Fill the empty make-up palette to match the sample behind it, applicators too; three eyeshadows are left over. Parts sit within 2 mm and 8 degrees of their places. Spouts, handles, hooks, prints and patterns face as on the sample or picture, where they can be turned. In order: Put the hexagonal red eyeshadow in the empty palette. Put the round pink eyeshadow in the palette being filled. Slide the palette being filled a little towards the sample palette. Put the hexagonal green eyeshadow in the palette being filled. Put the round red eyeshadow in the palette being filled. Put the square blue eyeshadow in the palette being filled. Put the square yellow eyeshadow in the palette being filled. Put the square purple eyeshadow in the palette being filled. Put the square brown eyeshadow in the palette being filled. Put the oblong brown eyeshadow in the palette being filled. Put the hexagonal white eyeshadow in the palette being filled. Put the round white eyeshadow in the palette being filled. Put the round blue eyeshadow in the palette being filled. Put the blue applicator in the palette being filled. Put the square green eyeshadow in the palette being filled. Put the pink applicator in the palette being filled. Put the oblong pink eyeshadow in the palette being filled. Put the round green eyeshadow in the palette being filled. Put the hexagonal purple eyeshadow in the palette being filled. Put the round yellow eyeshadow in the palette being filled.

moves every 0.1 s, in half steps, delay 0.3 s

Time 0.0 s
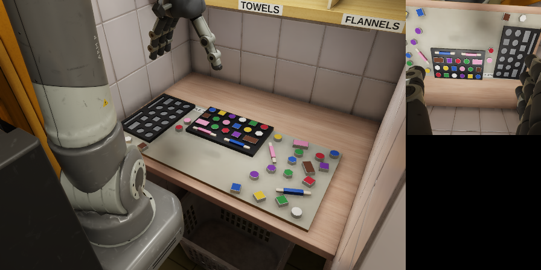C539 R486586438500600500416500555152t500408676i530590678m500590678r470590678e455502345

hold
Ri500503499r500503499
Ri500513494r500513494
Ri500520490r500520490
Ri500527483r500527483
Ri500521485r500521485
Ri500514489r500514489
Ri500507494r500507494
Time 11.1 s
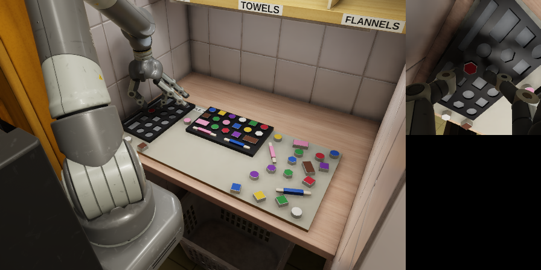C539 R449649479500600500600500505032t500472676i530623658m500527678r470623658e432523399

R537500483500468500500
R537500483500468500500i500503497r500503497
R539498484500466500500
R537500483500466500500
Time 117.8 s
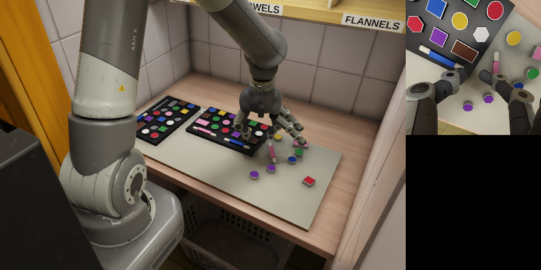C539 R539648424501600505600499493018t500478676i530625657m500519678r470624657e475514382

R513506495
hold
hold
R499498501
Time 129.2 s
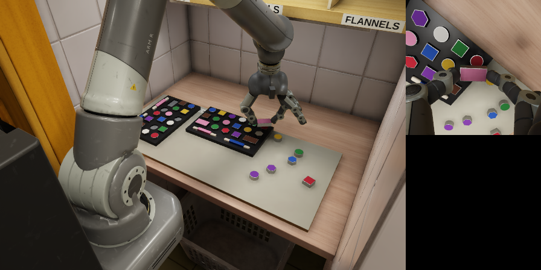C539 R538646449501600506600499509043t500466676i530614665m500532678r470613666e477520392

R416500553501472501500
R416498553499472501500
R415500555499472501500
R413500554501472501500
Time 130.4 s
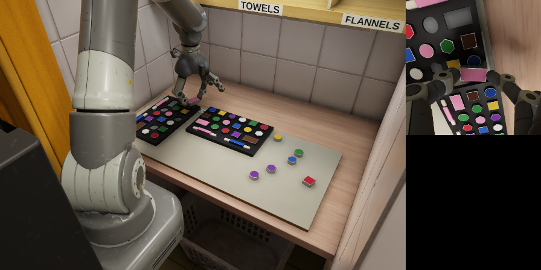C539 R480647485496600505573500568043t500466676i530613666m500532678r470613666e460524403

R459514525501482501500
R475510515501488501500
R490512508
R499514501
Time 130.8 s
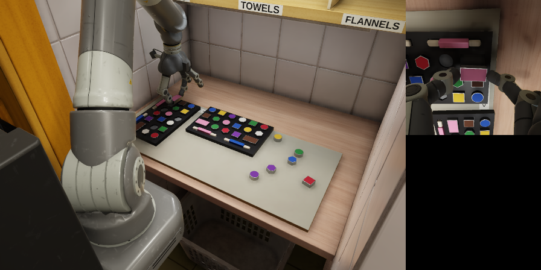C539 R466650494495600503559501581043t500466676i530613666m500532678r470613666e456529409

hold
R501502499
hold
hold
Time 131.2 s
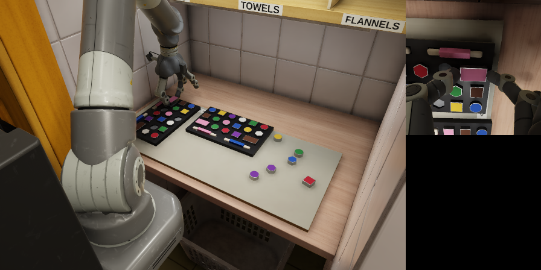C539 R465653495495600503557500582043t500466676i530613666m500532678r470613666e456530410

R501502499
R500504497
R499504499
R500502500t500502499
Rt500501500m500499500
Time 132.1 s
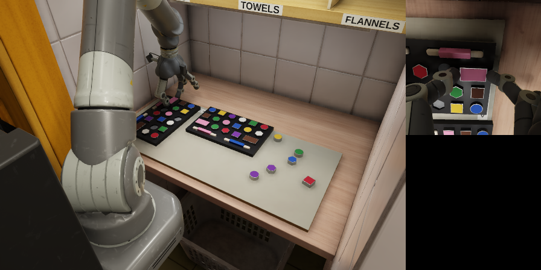C539 R465653494495600503557500582043t500466676i530613666m500532678r470613666e456530410

R501480499t500505500i500512491m500496500r500512491
R508478494500502500500m500495500
R518478486500506500500t500506500m500495500
R536482473499512499500t500501500m500499500
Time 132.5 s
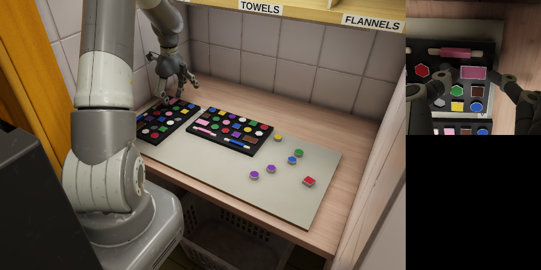C539 R465651494495600503557500582046t500465676i530616664m500534678r470616664e456529409

R552486461499516499500t500503499i500499501m500496499r500499500
R567490450499518499500t500501500i500500499m500497500r500501499
R578494441499518499500t500503499i500499501m500497499r500501499
R584496438499518499500i500498502m500498500r500501499
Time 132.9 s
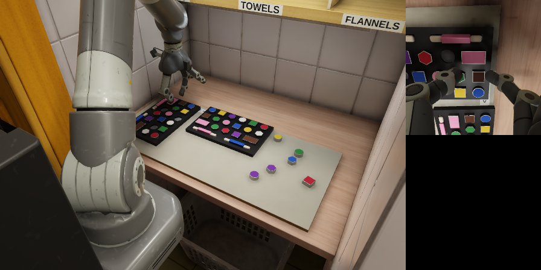C539 R471647490496600503562500578037t500469676i530625657m500530678r470623658e457526406

R584498438499518499500i500502498r500503497
R582500437499518499500i500500499m500498500r500501499e516484477
R581500438499518499500t500499501i500503497m500501501r500505496
R582500440499518499500i500505496
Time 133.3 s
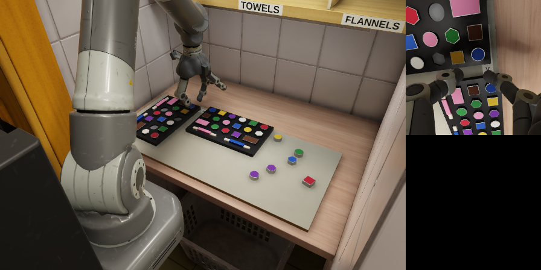C539 R491646475497600503574500567031t500472675i530622660m500526677r470620661e464520398

R584500438499518499500i500503497
R584500438499520499500i500504496
R582500437499520499500i500502498
R582500440499518499500
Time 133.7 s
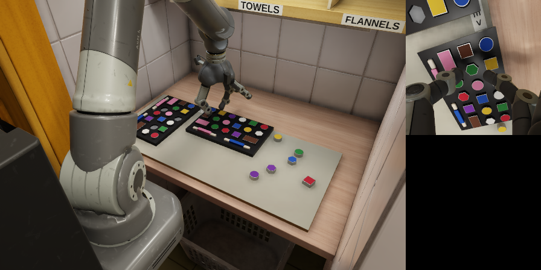C539 R509646462498600503583500556033t500471676i530623659m500527678r470624658e468518393

R584500438499518499500
R581500438499518499500
R581500438497518497500
R584502438497518497500
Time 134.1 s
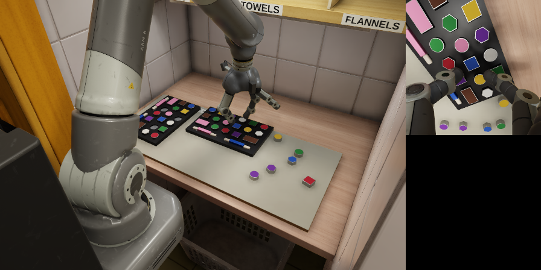C539 R528646448499600503590499543033t500471676i530625657m500527678r470625657e475517389

R584504438499518499500
R584506438499518499500
R581510441499520499500
R570512447499520499500
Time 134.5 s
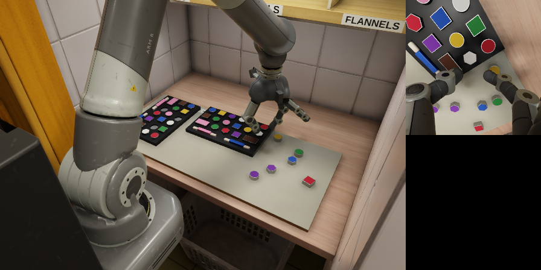C539 R547647434500600502595499530033t500471676i530625657m500527678r470625657e482518388

R558512458499518499500
R538512470499512499500
R525510482499508499500
R511506491
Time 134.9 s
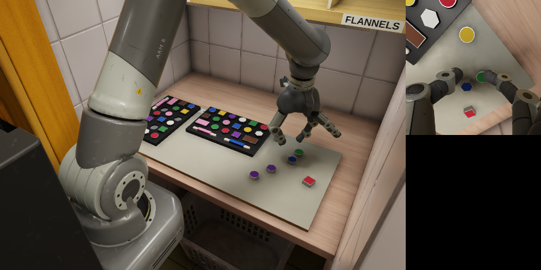C539 R563649423501600500599499515033t500471676i530625657m500527678r470625657e490522388

hold
hold
hold
R499512501
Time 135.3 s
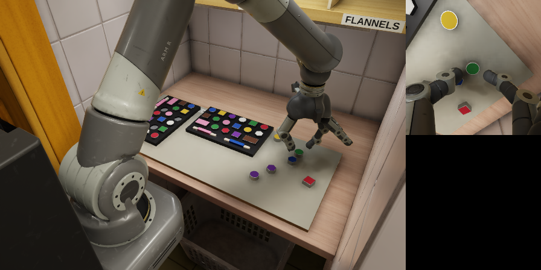C539 R566651420501600500599499512033t500471676i530625657m500527678r470625657e492523388

R499524501
R500526500
R500522500t500505500m500495500
R500512500t500506500
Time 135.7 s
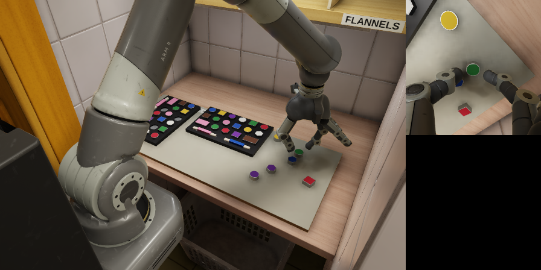C539 R566653420501600500599499512033t500471676i530625657m500527678r470625657e493524389

R500506500m500494500
Rt500506500m500494500
Rt500501500m500499500
R501502501t500503498i500497503m500496498r500498502
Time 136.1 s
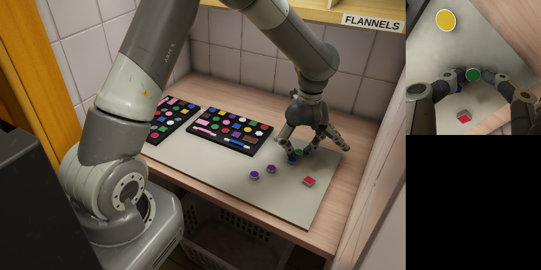C539 R566656420501600500599499512026t500474676i530625657m500523678r470625657e494525390

R501500501t500503498i500494505r500496504
R500488500t500505498i500493505m500495498
R499474501t500505499m500495499r500496503
R490466505i500495504r500497502
R481466512r500497502
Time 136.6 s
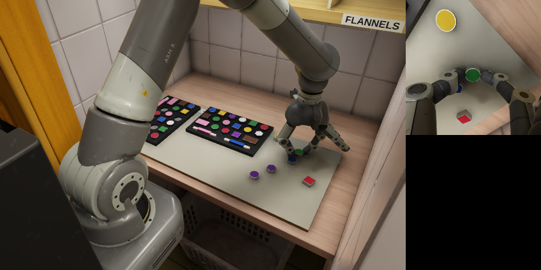C539 R566656420501600500599499512023t500475676i530621661m500521678r470622659e494525390

R463472523500498500500t500503499i500496503r500495504
R445478534
R427486544500498500500
R416492551500496500500
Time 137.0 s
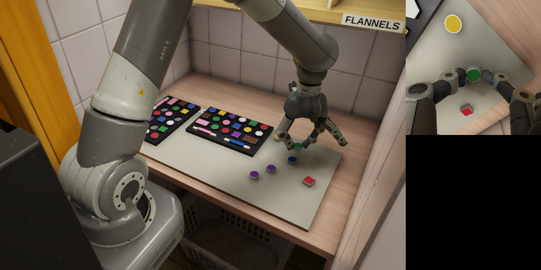C539 R563649422502600500599498512023t500476676i530615665m500522679r470618663e489521388

R412496552
R410498554499498501500
R410500554500498503500
R412500552500498503500
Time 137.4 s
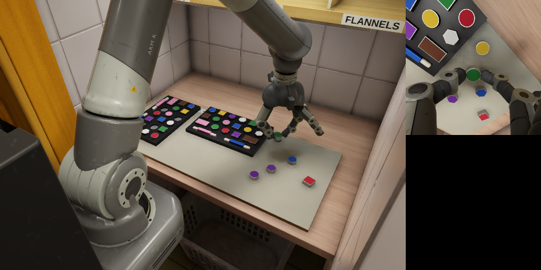C539 R546646432502600500599498514023t500476676i530613666m500522679r470614666e478517388

R412500552499496501500
R412500555
R412500555501498501500
R412498552501498501500
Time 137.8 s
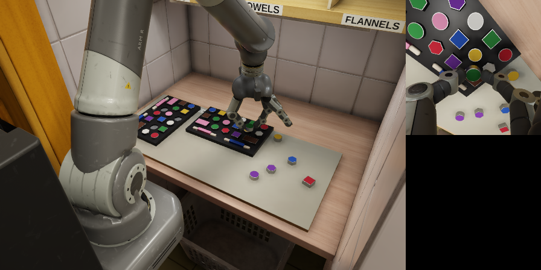C539 R526646444501600500599499516023t500476676i530613666m500522679r470614666e470516389

R412500552501496501500e460504515
R412500555e460508517
R412500555500498500500e465508517
R412500552499498501500
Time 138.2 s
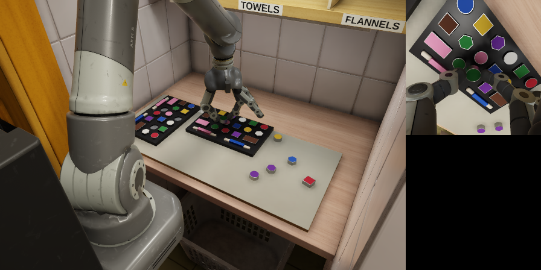C539 R506646456501600500598499518023t500476676i530613666m500522679r470614666e461516391

R412502552500496503500
R412504552
R412508552
R415512552500498500500
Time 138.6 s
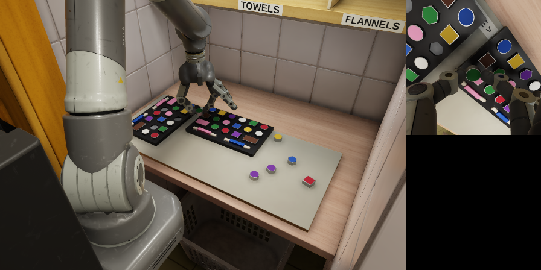C539 R485646468500600500598500520023t500476676i530613666m500522679r470614666e454518396

R424514545500496500500
R438516538501496501500
R459514525
R475512515
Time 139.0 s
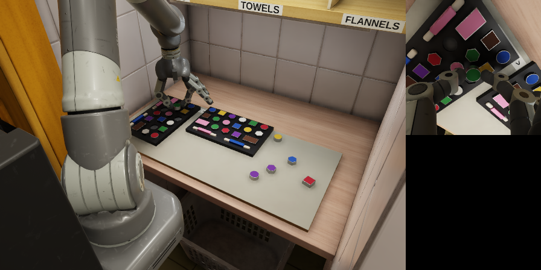C539 R466648479500600499598500522023t500476676i530613666m500522678r470614666e446523402

R488512508
R496514502
R501510499
hold
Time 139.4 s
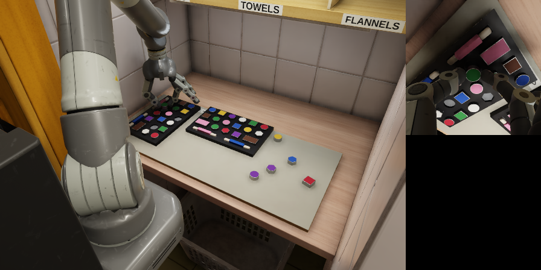C539 R457651484500600500597500523023t500476676i530613666m500522678r470614666e444526405

hold
hold
R500500500
R500502500
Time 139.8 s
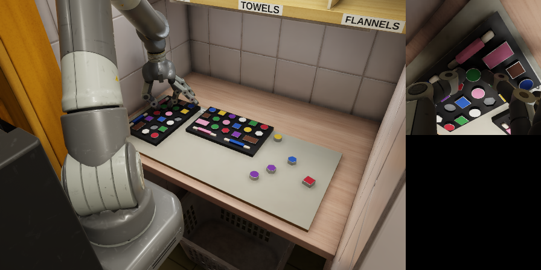C539 R457653484500600500597500523023t500476676i530613666m500522678r470614666e444526405

hold
R500502500t500502500
Rt500501500m500498500
R500500500t500499500m500501500
R500498500t500498500m500503500
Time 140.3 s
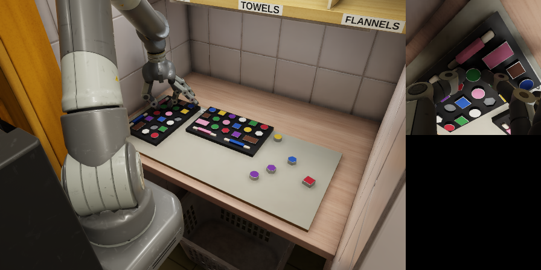C539 R457653484500600500597500523023t500476676i530613666m500522678r470614666e444526406

R500496500t500497500m500503500
R501488499
R501482499t500497500m500503500
R507478493t500499500i500505496r500505496
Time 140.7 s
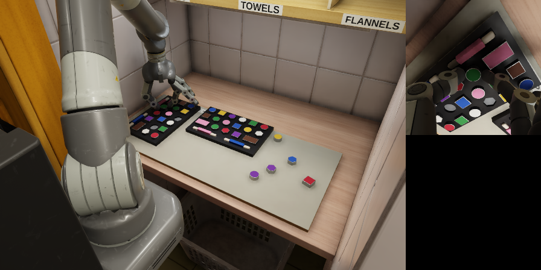C539 R457653484500600500597500523027t500474676i530613666m500524679r470614666e444526405

R516478482499498499500i500508494r500508494
R534480469500496500500i500509494r500508493
R549486455500496500500i500507495r500506495
R562490441500496500500i500504497m500499500
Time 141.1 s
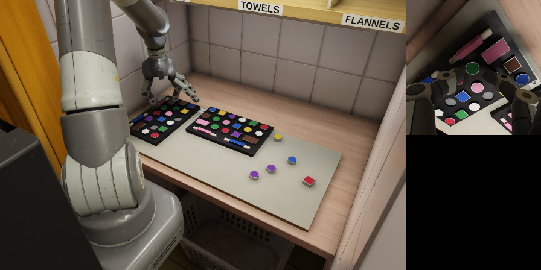C539 R459649482500600500597500523032t500472676i530617663m500527679r470618663e445523402

R572494430500496500500r500502498
R577496427499496499500r500501499
R579498426499496499500
R576500426500496500500
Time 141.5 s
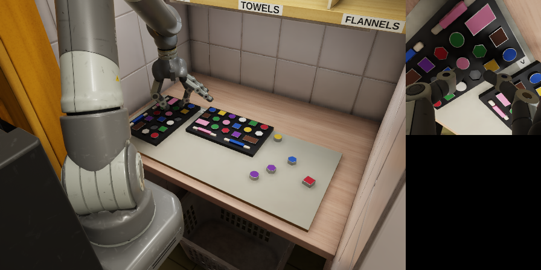C539 R472646470500600501596500527031t500472676i530624657m500526679r470624658e451517394

R576500426500496500500
R577500427499496499500
R576500429499496499500
R576500429499496499500
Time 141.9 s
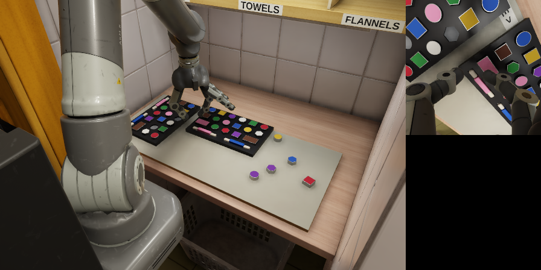C539 R490646453500600501595500530031t500472676i530624657m500526679r470625657e458512385

R577500427499496499500
R576500426499496499500
R576500429499496499500
R577502427499496499500
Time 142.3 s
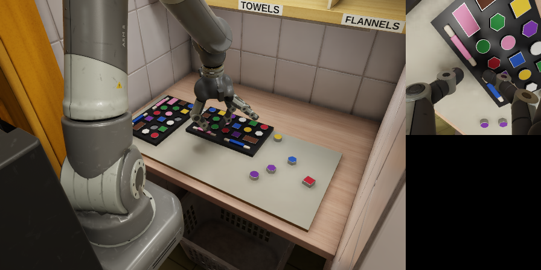C539 R507646437501600501594499533031t500472676i530624657m500526679r470625657e464510379

R577504427500496500500i500500499
R576506426500496500500
R573508429i500501499
R565512438499498499500i500503497
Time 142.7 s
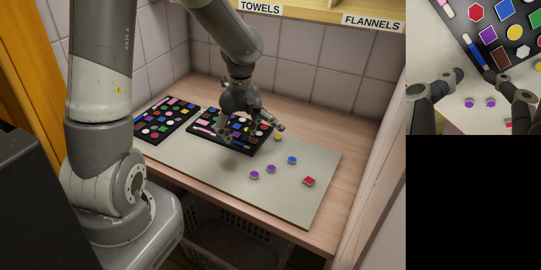C539 R525647421501600501593499537031t500472676i530624658m500526679r470625657e470509375

R554514449500496497500i500503497
R537512466500496497500i500505496
R522510479
R509506490
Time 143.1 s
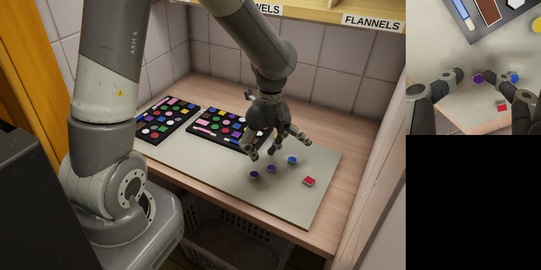C539 R540649407501600501592499539031t500472676i530621661m500526679r470625657e477510374

Ri500503497
R500498500500500500500
hold
Ri500503497
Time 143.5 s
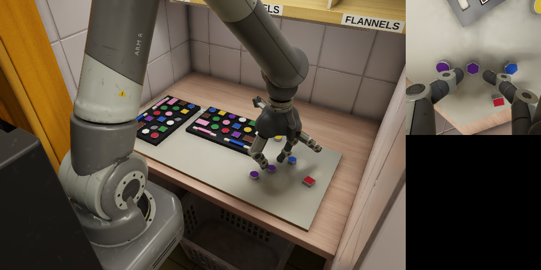C539 R543651404501600501592498540031t500472676i530623658m500526679r470625657e479511374

R499502501
R499514501
R501526501500498500500e508510521
R501526501
R500522500t500505500i500503498m500495500
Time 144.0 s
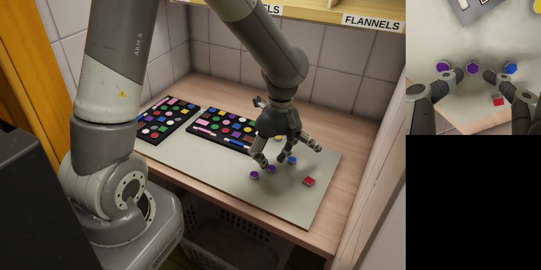C539 R542651404501600501592498540031t500472676i530622659m500526679r470625657e479512375

R500512497t500506500m500494500
R501506499t500506500m500494500
R500502500t500506500m500494500
Rt500502499m500497499
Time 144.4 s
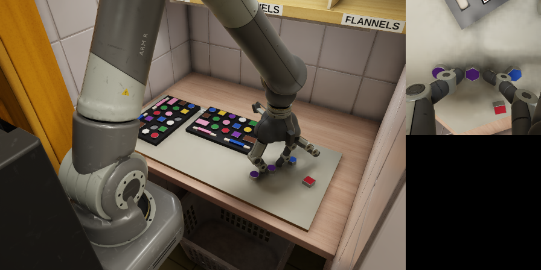C539 R543656404501600501591499541027t500474676i530623658m500524679r470625657e481513378

Rt500504499i500496503m500495498r500496503
R501502501i500494505r500494505
R500488500t500505498i500494505m500495498r500493506
R499474501i500495504r500493505
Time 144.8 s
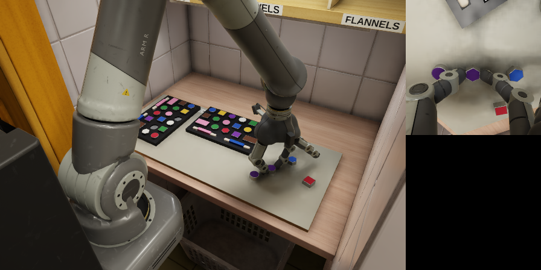C539 R543656404501600501591499541022t500476677i530624657m500520679r470625657e481513378

R493466505500496500500i500495504r500494504
R488466510500488500500
R476472524500478500500t500504499i500497503r500499501
R463478534500470500500
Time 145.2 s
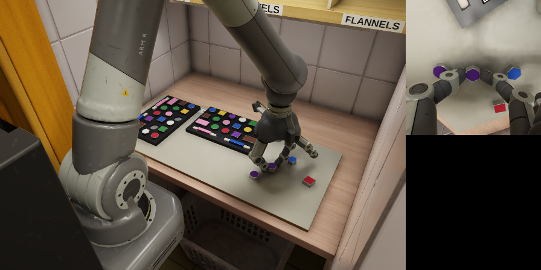C539 R542653405501600501591498541020t500477676i530617663m500520678r470616664e479512375

R452486543500466500500
R446492551499464501500i500501499r500499501
R443496554499464501500i500503498
R442498555500466500500
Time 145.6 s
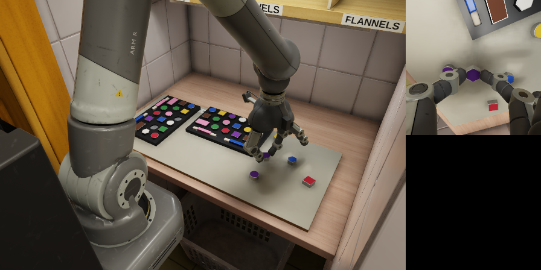C539 R536647411501600501582498557021t500477676i530614666m500520678r470614665e474509372

R440500554500466500500i500500499
R442500552500466500500i500501499m500494498
R443500554499466501500i500499500
R443500554500466503500i500497502
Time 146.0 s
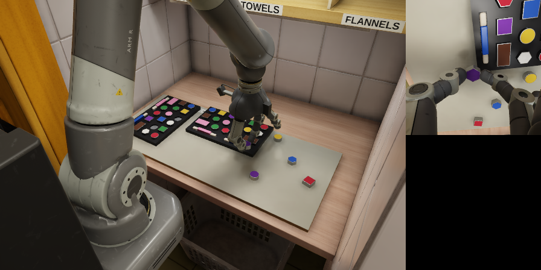C539 R523646422501600501563499577021t500477676i530617664m500520678r470613666e470509373

R442502552501466501500
R442500552500466500500
R443498554500464500500
R443500554501464501500
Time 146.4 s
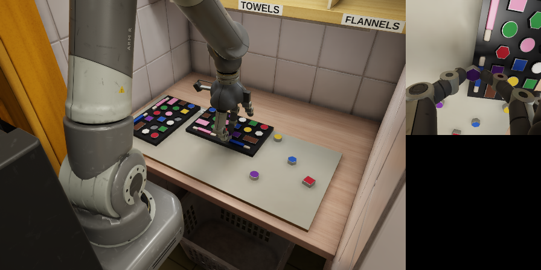C539 R509646434500600500540500591020t500477676i530614665m500520678r470613666e467509376

R442500552501466501500
R442500552500466500500
R442502555500466500500
R443504554501466501500
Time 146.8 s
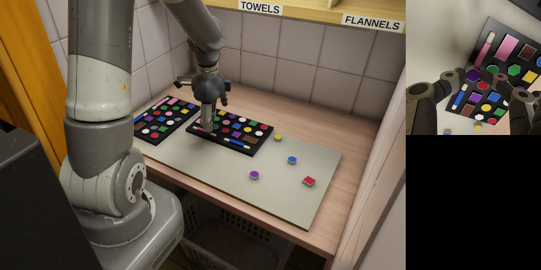C539 R496646446500600500514500599020t500477676i530613666m500520678r470613666e465511380

R443508554501466501500
R444512552500466500500
R450514546500466500500
R459514536500468500500
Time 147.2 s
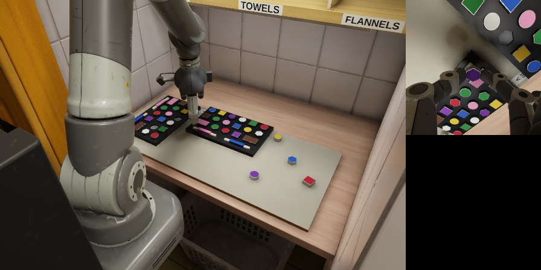C539 R483647458500600501487500599020t500477676i530613666m500520678r470613666e463514387

R473514524501474501500
R482512516501484501500
R493514507
R499514501
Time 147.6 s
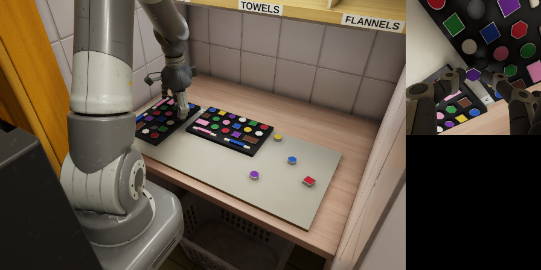C539 R473650467500600500462500592020t500477676i530613666m500520678r470613666e462517393

hold
hold
R500500500500498500500
hold
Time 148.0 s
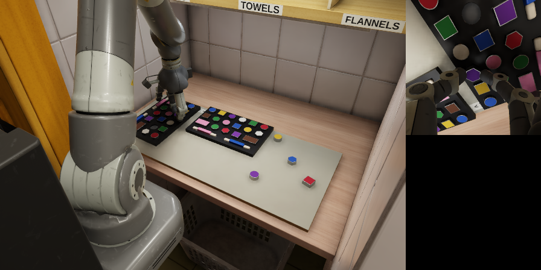C539 R471653469500600500458500591020t500477676i530613666m500520678r470613666e462518395

hold
R499500499500504500500
R499502499
R500504500500502500500
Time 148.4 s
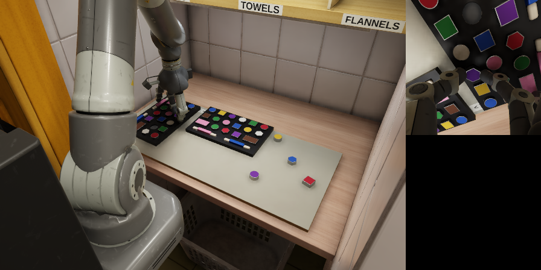C539 R471653469500600500457500590020t500477676i530613666m500520678r470613666e462518395

Rt500503500m500495499
Rt500501500m500498500
R500500500t500499500m500501500
R501498499t500497500m500502500
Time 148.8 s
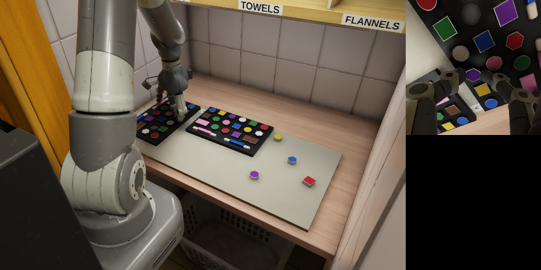C539 R471653469500600500459500591020t500477676i530613666m500520678r470613666e462519396

R501496499t500497500m500503500
R500488500
R500482500t500497500i500504497m500503500r500504497
R508478497500502500500t500497499i500508494m500504499r500507494
R521478492500504500500i500509493r500509493
